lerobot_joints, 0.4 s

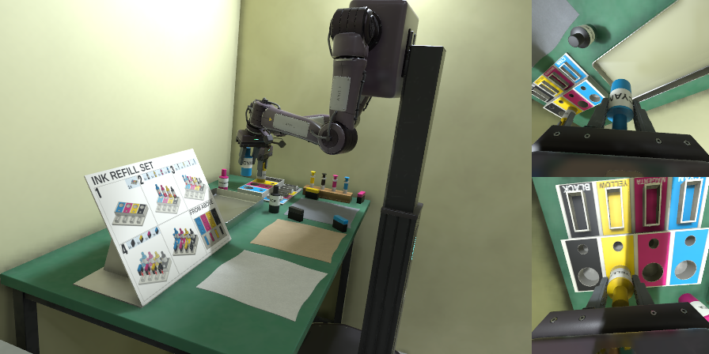R joints 16 -2 -1 65 9 -81 -13, 526 -213 75, 0 0 -100, -9 100 0, 39. L joints -4 3 -12 105 -45 -77 24, 451 73 185, 29 -19 -94, 55 83 0, 40. Torso joints 945. Base. Camera -248 1350 499, 42 -87 -25, -89 -45 9
{"right_j1.pos": 15.9, "right_j2.pos": -2.0, "right_j3.pos": -1.4, "right_j4.pos": 65.0, "right_j5.pos": 9.4, "right_j6.pos": -80.5, "right_j7.pos": -12.8, "right_grip.pos": 36, "left_j1.pos": -4.0, "left_j2.pos": 2.5, "left_j3.pos": -11.7, "left_j4.pos": 104.5, "left_j5.pos": -45.0, "left_j6.pos": -77.4, "left_j7.pos": 24.3, "left_grip.pos": 36, "t1.pos": 944.6, "forward.pos": 0.0, "left.pos": 0.0, "turn_left.pos": 0.0}

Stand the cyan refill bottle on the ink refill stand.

{"right_j1.pos": 16.3, "right_j2.pos": -2.2, "right_j3.pos": -1.1, "right_j4.pos": 62.9, "right_j5.pos": 9.2, "right_j6.pos": -78.8, "right_j7.pos": -12.8, "right_grip.pos": 31, "left_j1.pos": -4.0, "left_j2.pos": 2.5, "left_j3.pos": -11.6, "left_j4.pos": 104.6, "left_j5.pos": -45.0, "left_j6.pos": -77.5, "left_j7.pos": 24.3, "left_grip.pos": 31, "t1.pos": 944.6, "forward.pos": -0.1, "left.pos": 0.0, "turn_left.pos": 0.0}
